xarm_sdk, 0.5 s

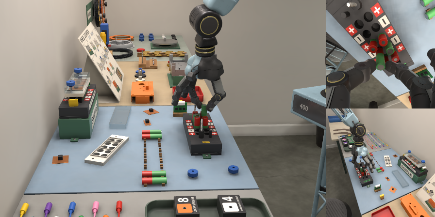R 431 -231 111, -11 -13 -99, 54 -84 6, 13, tips 0 -19 176, 30 95 176, 0 17 178, -30 96 176. Camera 1043 862 558, -37 -86 -35, -92 39 0
arm.set_servo_cartesian([431.1, -230.6, 110.6, 176.8, 9.4, 32.3])
arm.set_gripper_position(75)
arm.move_thumb(0.0, -19.4, 176.1)
arm.move_index(30.3, 95.2, 176.1)
arm.move_middle(0.0, 17.4, 178.2)
arm.move_ring(-30.3, 95.8, 175.7)

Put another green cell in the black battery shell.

arm.set_servo_cartesian([431.5, -230.4, 101.0, 176.6, 9.8, 32.2])
arm.set_gripper_position(1)
arm.move_thumb(0.0, -14.1, 174.3)
arm.move_index(30.3, 94.9, 176.2)
arm.move_middle(0.0, 8.1, 175.1)
arm.move_ring(-30.3, 95.4, 175.8)
